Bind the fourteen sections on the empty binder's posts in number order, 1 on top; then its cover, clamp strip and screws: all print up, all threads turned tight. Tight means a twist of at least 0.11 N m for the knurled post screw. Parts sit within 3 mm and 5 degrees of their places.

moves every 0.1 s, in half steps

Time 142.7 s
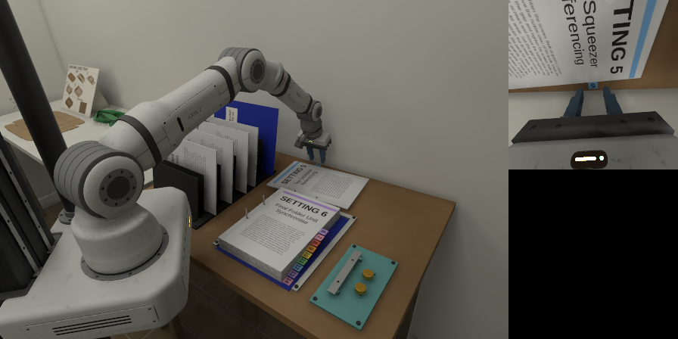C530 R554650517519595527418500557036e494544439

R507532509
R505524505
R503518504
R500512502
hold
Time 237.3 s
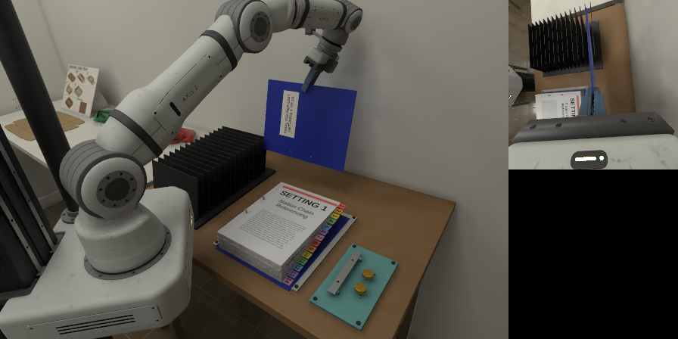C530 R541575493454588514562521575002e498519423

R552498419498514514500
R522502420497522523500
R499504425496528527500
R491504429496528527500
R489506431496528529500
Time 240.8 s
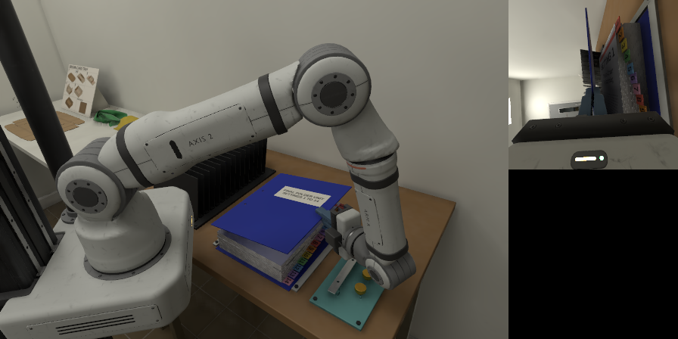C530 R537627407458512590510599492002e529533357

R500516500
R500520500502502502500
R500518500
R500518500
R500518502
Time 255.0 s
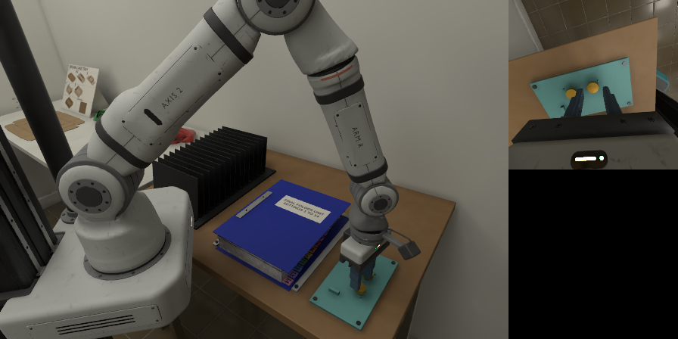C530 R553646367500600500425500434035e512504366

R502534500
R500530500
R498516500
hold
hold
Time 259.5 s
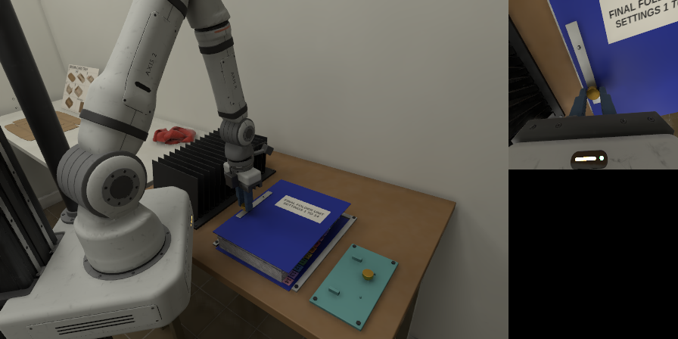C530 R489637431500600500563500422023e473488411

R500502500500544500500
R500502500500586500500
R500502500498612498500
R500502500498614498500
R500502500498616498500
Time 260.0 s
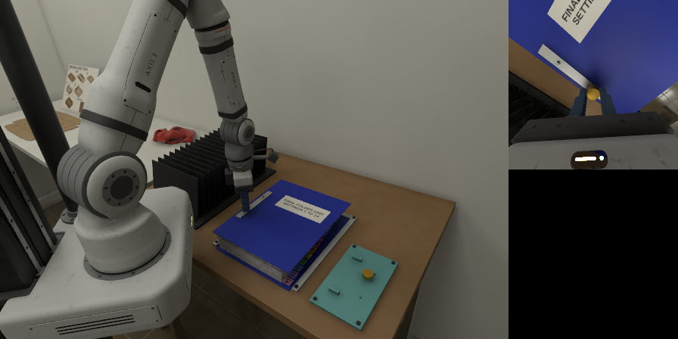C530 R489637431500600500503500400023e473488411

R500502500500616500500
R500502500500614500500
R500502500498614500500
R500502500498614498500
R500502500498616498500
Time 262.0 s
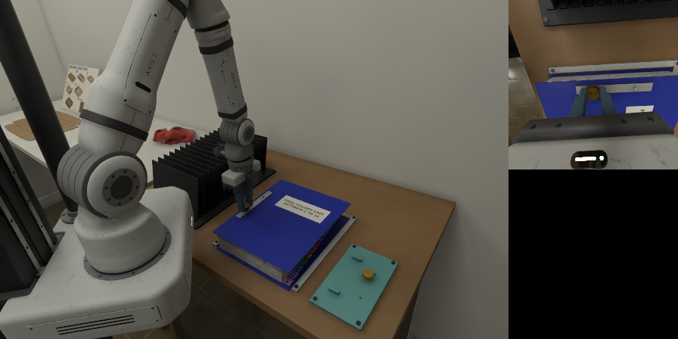C530 R489637431500600500568500573023e473489411

R500500500498614500500
R500500500498614500500
R500500500498614500500
R500500500500614498500
R500500500500606498500
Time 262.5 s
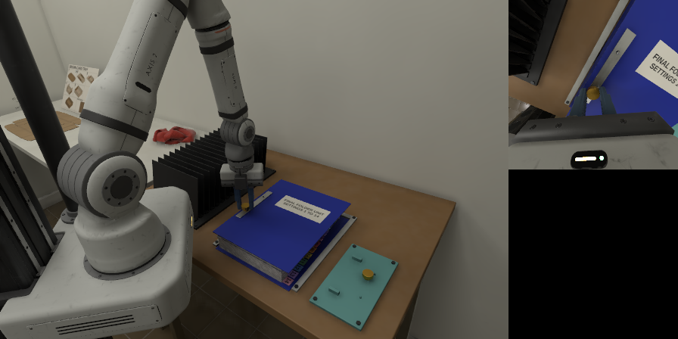C530 R489637431500600500599500484023e473489411

R500496500500570498500
R500492500
hold
R500492500500500500500
hold
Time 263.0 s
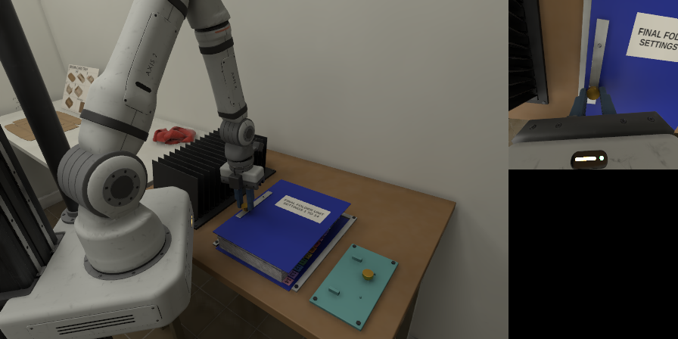C530 R489637431500600500589500455022e473489411

hold
hold
R500492500500500500510
R500492500500500500507
hold
hold
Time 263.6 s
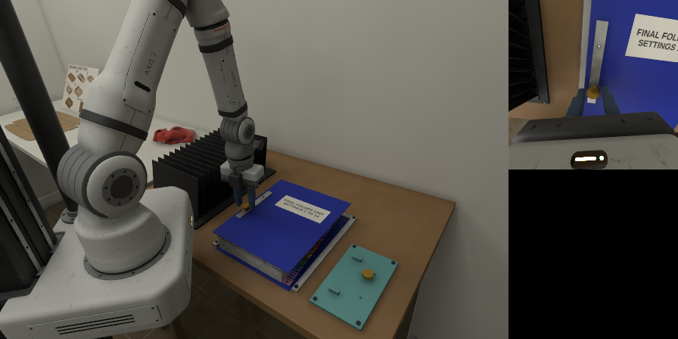C530 R489636431500600500589500455029e473488411

R498502498
R500510500
R500510500500476500500
R500506500500434500500
R500502500500400500500
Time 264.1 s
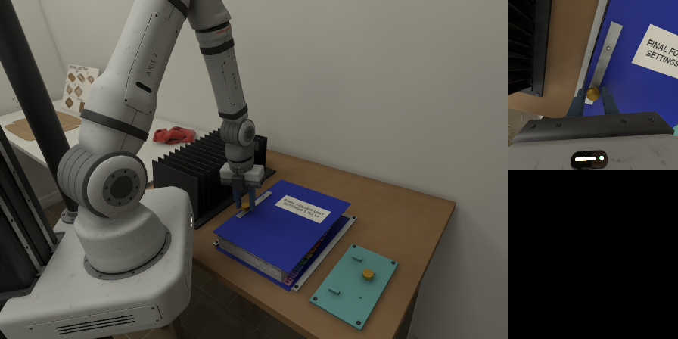C530 R489637431500600500598500481029e473489412

R500500498500388500500
R500500500500386502500
R500500500500386502500
R500500500500384502500
R500500500502384502500
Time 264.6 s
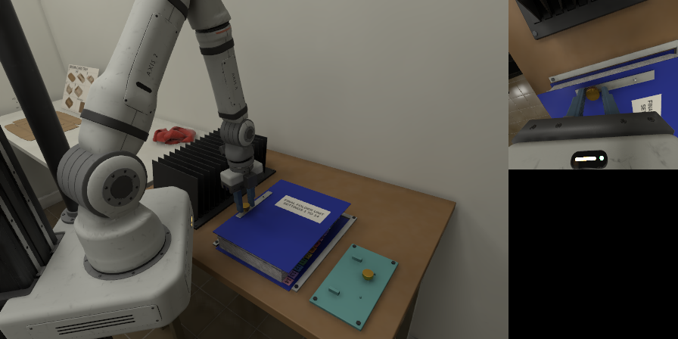C530 R489637431500600499570500572029e473489412

R500500500502384502500
R500500500500386500500
R500498500500386500500
R498498500500386502500
R500500498500384502500
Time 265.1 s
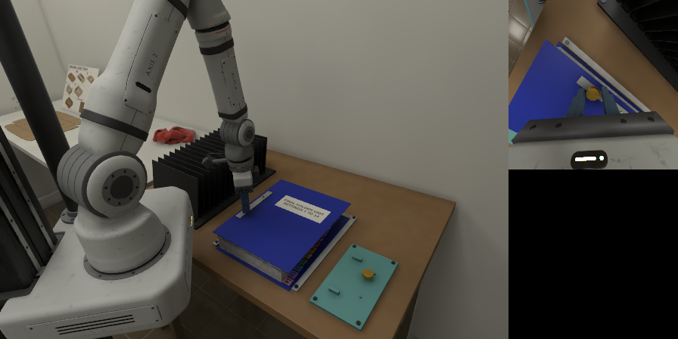C530 R489637431500600500479500598029e473489412

R500500500500384502500
R500500500500384500500
R500498500502386500500
R500500500500386502500
R500500500500386502500
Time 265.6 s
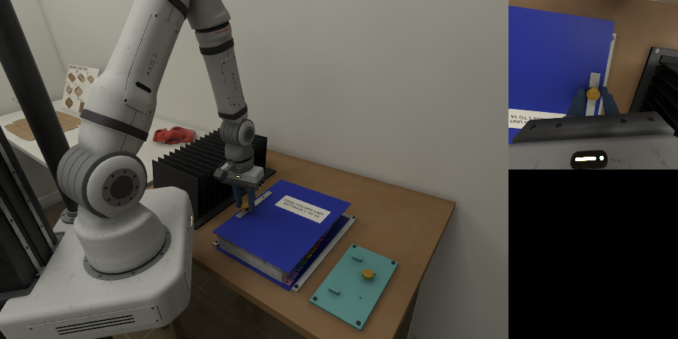C530 R489637431500600500407500536029e473489412

R500500500500384500500
R500500500502384500500
R500500500500384502500
R500500500500386502500
R500500500500386500500
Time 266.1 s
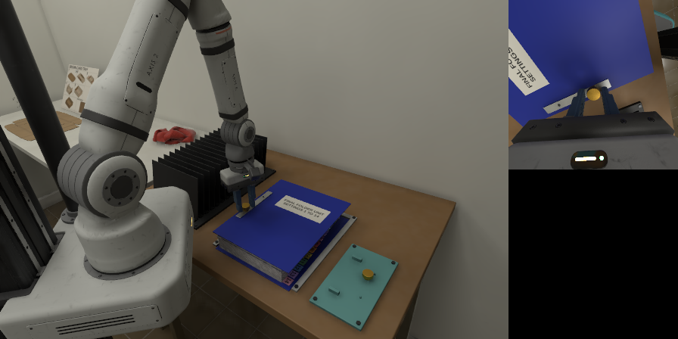C530 R489637431500600500419500442029e474489412

R500498498502386500500
R500498500500384502500
R500500500500384502500
R500500500500384500500
R500500500502386500500
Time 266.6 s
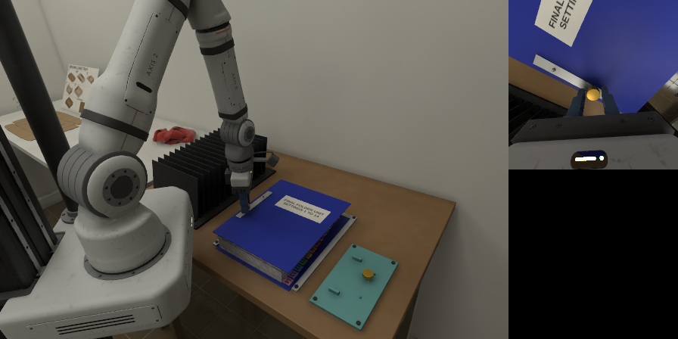C530 R489637431500600500505500400029e473489412

R500498500502410500500
R500500500500452502500
R500500500500484500500
R500500500500498500500
R500500500500500500470
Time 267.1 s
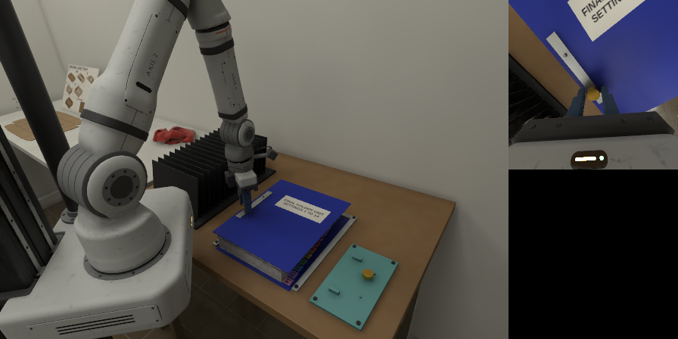C530 R489637431500600500536500407029e473489412

hold
R500500500
hold
hold
hold
R500500500500524500500
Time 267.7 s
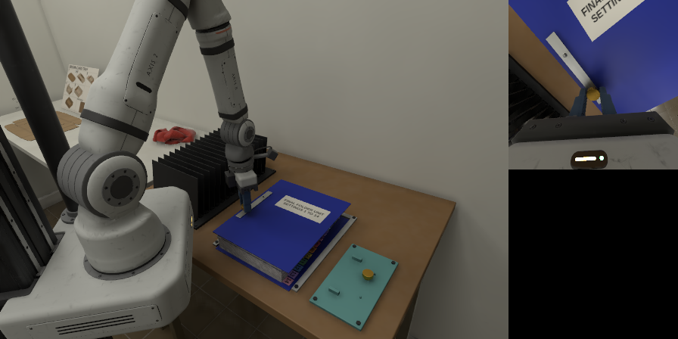C530 R489637431500600500535500406023e474489412

R500500500500566500500
R500500500500600498500
R500500500500614498500
R500500500500614498500
R500498500500614500500
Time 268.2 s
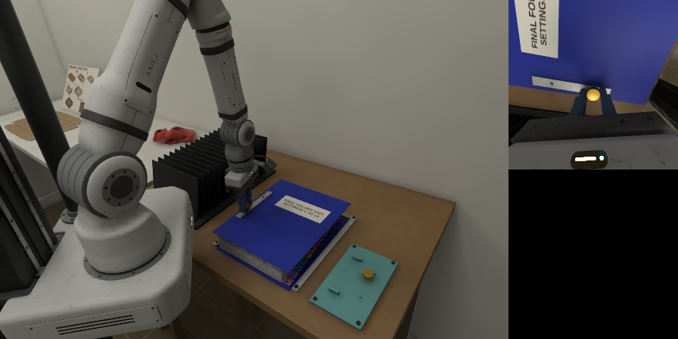C530 R489637431500600500451500413023e474489412

R500498500498614500500
R500498500498616500500
R500498500498616498500
R500498500498616498500
R500498500500614498500
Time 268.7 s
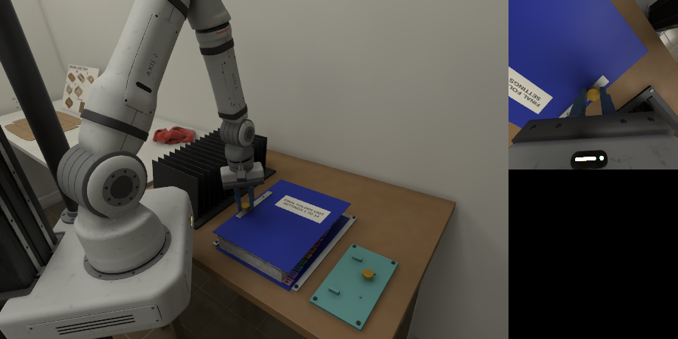C530 R489637431500600499400500493023e473489412

R500498500500614500500
R500498502500616498500
R500498500500616498500
R500498500500616498500
R500498500500614498500
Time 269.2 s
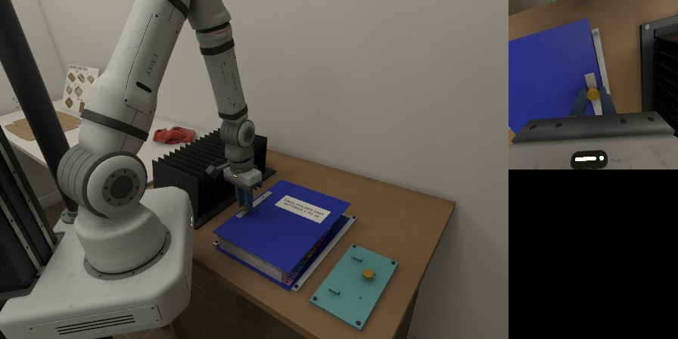C530 R489637431500600500440500580023e474489412

R500498500500614498500
R500498500498614498500
R500498500498616498500
R500498500498616498500
R502498500500616500500
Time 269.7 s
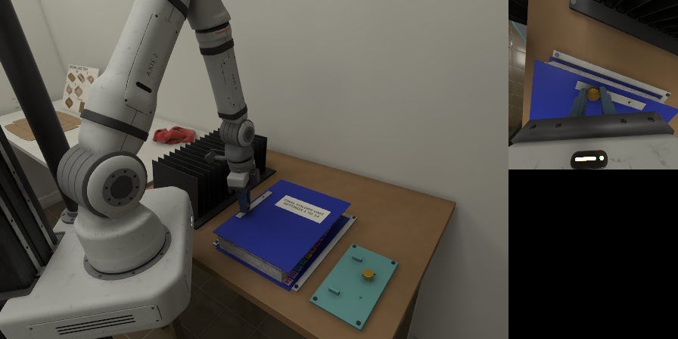C530 R489637431500600500533500594023e473489412

R500498500500614500500
R500498500498614498500
R500498500498616498500
R500498500500616498500
R500498500500616500500
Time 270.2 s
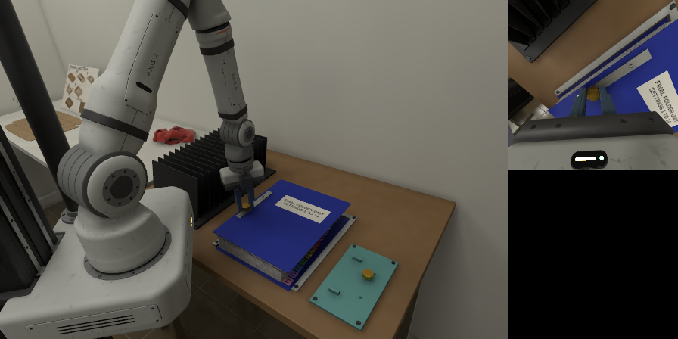C530 R489637431500600500597500524023e473489412

R500498500500614498500
R500498500500616498500
R500498500500592498500
R500498500500550500500
hold
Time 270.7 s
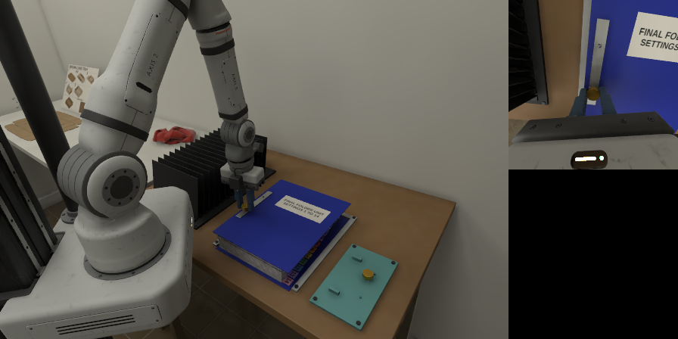C530 R489637431500600500589500454023e474489412

hold
hold
R500498500500500500510
R500498500500500500507
hold
hold
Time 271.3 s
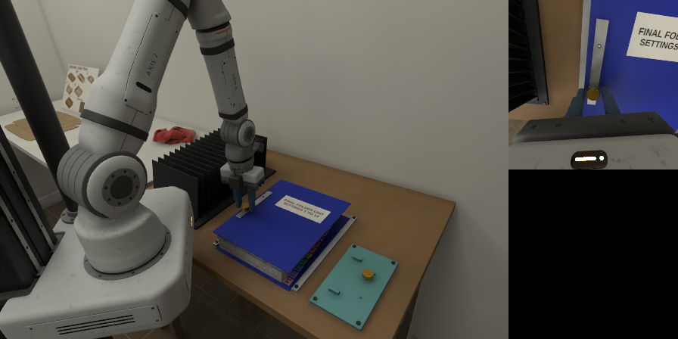C530 R489637431500600500589500454030e474489412

hold
hold
R500500500500476500500
R500500498500434500500
R500500500500400500500
R500500500500386500500
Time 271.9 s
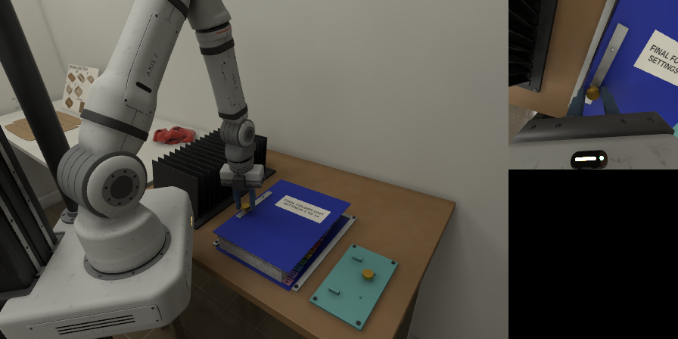C530 R489637431500600500600500490030e473489412

R500500500500386502500
R500500498500386502500
R500500500500386502500
R500498500502384500500
R500498500502384502500
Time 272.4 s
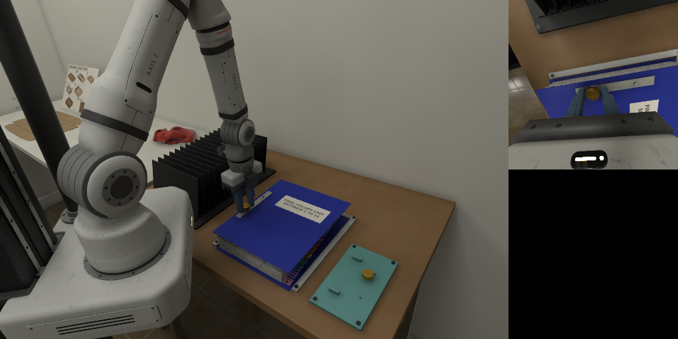C530 R489637431500600500563500578030e473489412

R500500500500384502500
R500500500500386500500
R498500500500386500500
R498500500500386502500
R500500500500384502500
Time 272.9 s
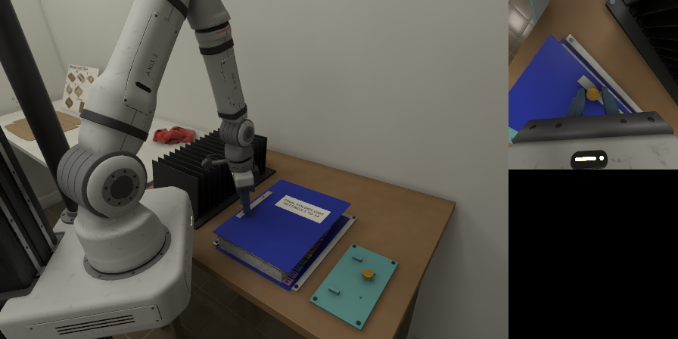C530 R489637431500600500469500595030e473489412

R502500500500384502500
R500498500500384500500
R500500500502386500500
R500500500502386502500
R500500498500386502500
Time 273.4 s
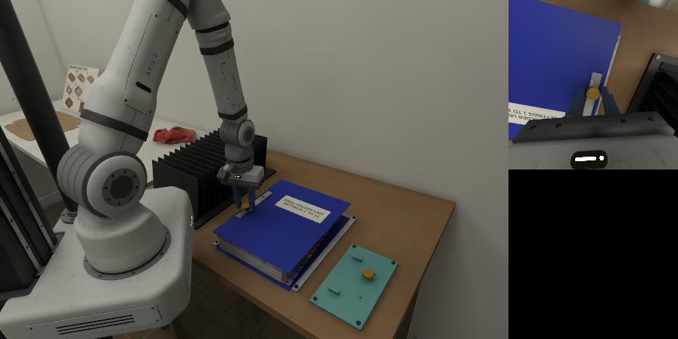C530 R489637431500600500404500527030e474489412

R500498500500384500500
R500500500500384500500
R500500500500384500500
R500500500500386502500
R500500500500386502500
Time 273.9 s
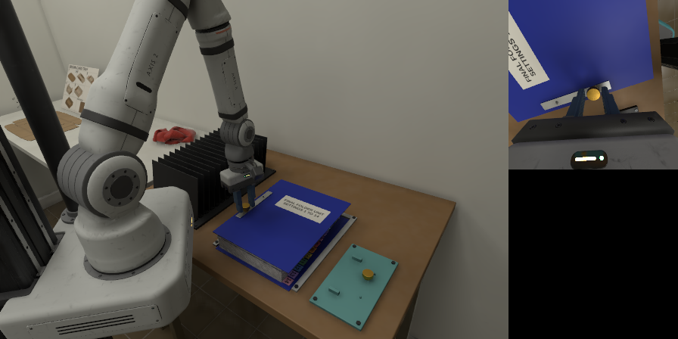C530 R489637431500600500425500434030e473489412

R500500500502386502500
R500500500502384500500
R500498500502384500500
R500498500500384500500
R500500500500410502500
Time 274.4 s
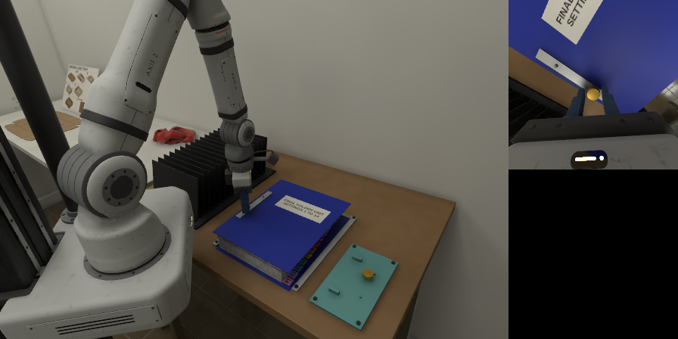C530 R489637431500600500514500401030e473489412

R500500500500450500500
hold
hold
R500500500500502500470
hold
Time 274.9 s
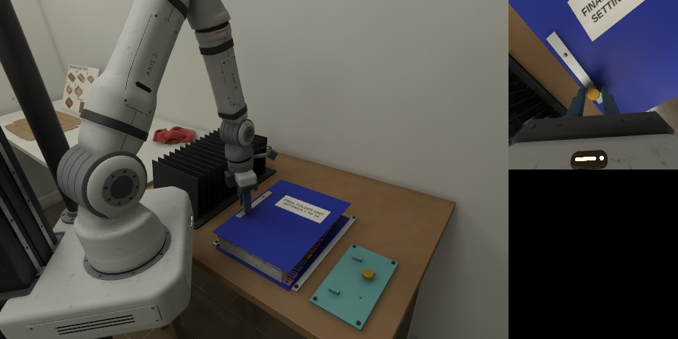C530 R489637431500600500535500407030e473489412

hold
hold
hold
hold
R500500500500524500500
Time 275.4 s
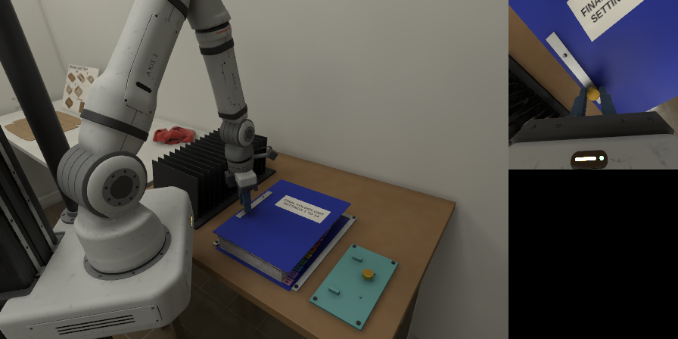C530 R489637431500600500534500406023e473489412

R500500500500566500500
R500500500500600500500
R500500500500612500500
R500500500500614498500
R500500500498614498500
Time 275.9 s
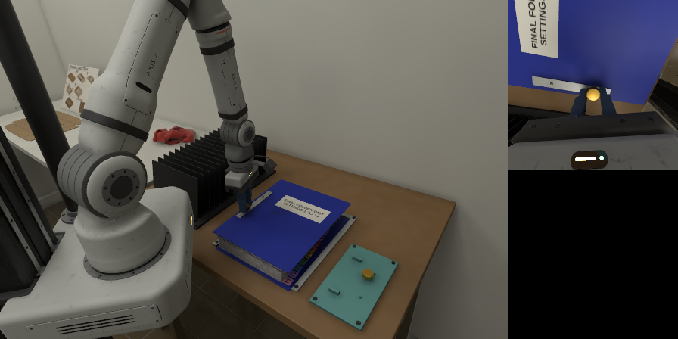C530 R489637431500600500451500413023e474489412

R500500500498614500500
R500500500500616500500
R500500500500616500500
R500500500498616498500
R500500500498614498500
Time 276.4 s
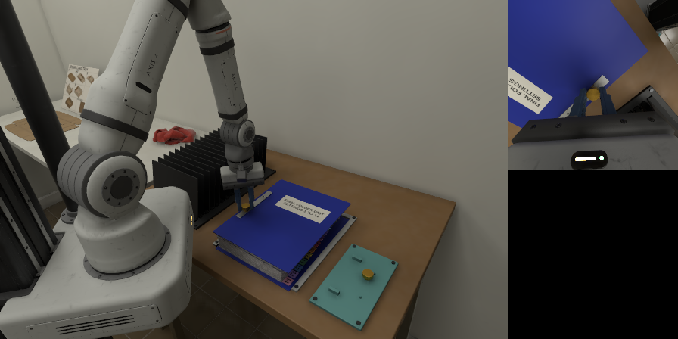C530 R489637431500600500400500493023e474489412

R500498500500614498500
R500498500500616498500
R500498500500616498500
R500498500500614498500
R500498500500614498500
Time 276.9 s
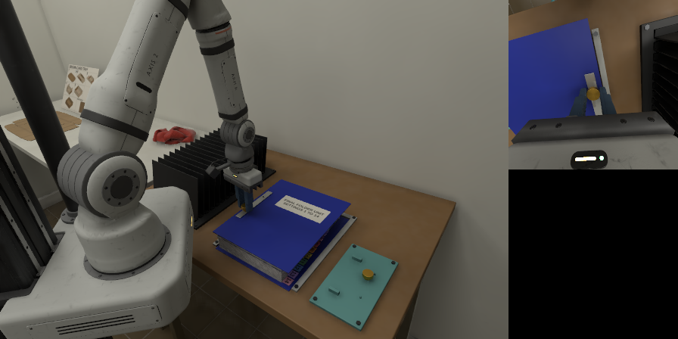C530 R489637431500600500439500579023e474489412

R500498500498614498500
R500498500498616498500
R500498500498616498500
R500498500498616498500
R500498500498614500500
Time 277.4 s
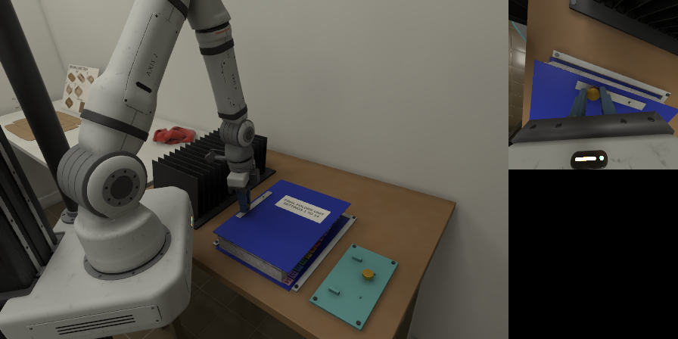C530 R489637431500600500533500594023e473489412

R500498500500614500500
R500498500500616500500
R500498500498616498500
R500498500498616498500
R500498500498614498500
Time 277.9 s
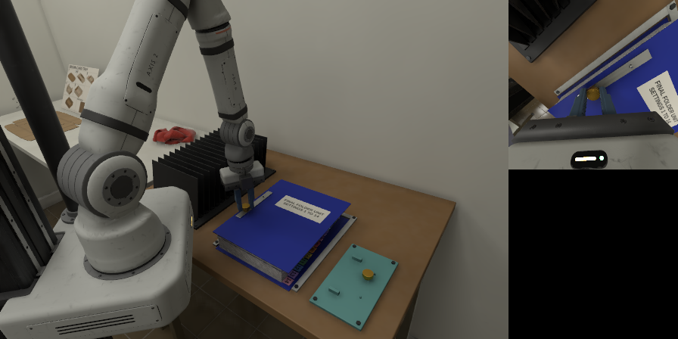C530 R489637431500600500597500524023e473489412

R500498500500616498500
R500498500500616498500
R500498500500592498500
R500498500500548498500
hold
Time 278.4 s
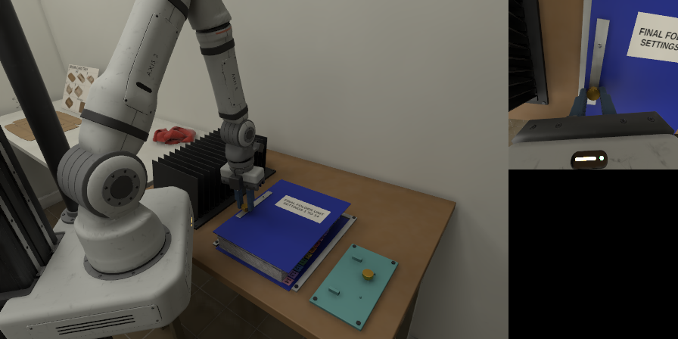C530 R489637431500600500589500454023e474489412

hold
R500498500500500500510
R500498500500500500507
hold
hold
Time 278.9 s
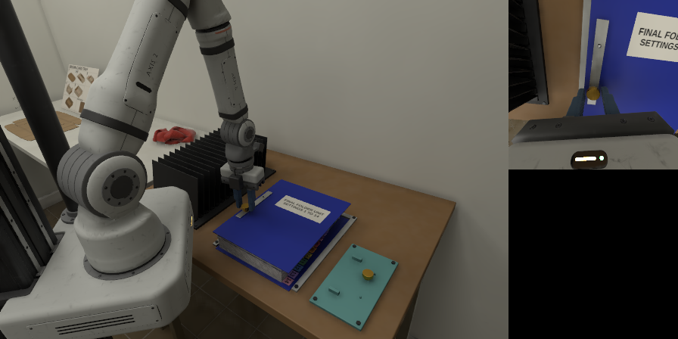C530 R489637431500600500589500454030e474489412

R500500498500492500500
R500500498500456500500
R500500500500416500500
R500500500500390500500
R500500500500386502500
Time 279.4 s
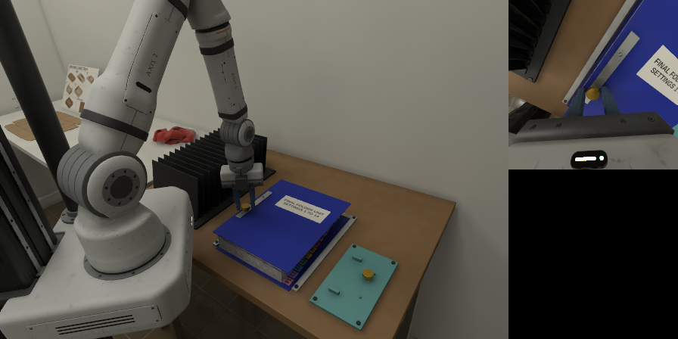C530 R489637431500600500599500511030e473489412

R500500500500386502500
R500500500502386502500
R500500500502384500500
R500498500500384500500
R500498500500384500500
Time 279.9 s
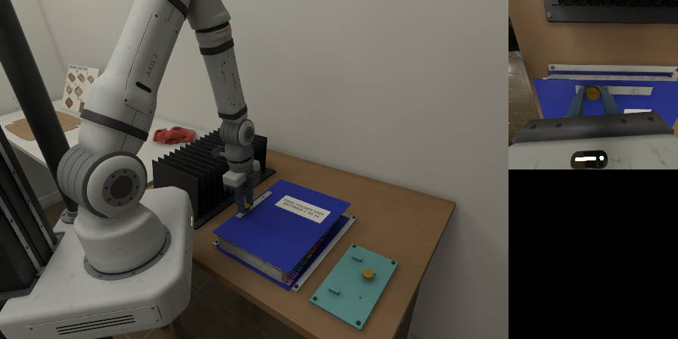C530 R489637431500600500546500589030e473489412

R500500500500386502500
R500500500500386502500
R500500500500386502500
R500500500500384500500
R500500500500384500500
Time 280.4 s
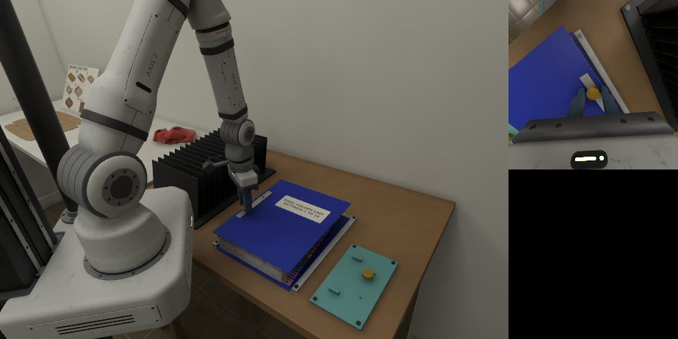C530 R489637431500600500451500587030e473489412

R500500500500384502500
R500500500500386502500
R500500500500386502500
R498498500500386500500
R500498500500386500500
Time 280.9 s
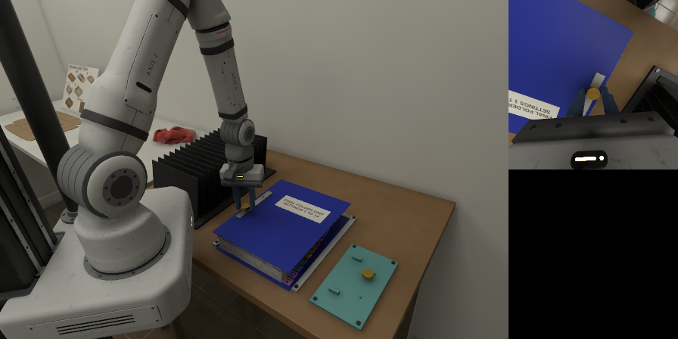C530 R489637431500600500400500507030e473489412

R500500498502384502500
R500500500500384502500
R500500500500384502500
R500500500500386500500
R500500498502386500500
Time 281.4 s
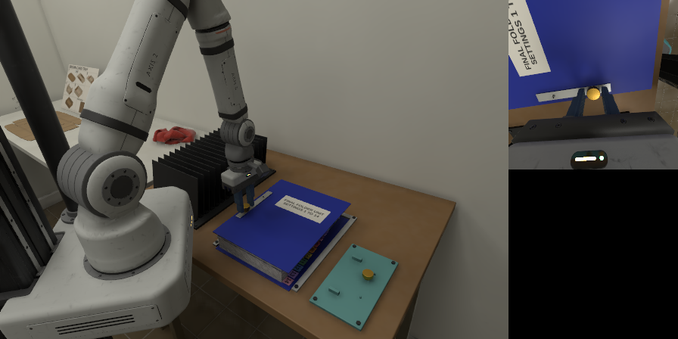C530 R489637431500600500439500421030e473489412

R500500500502386502500
R500498500500384502500
R500500500500384500500
R500500500500392500500
R500500500500430500500
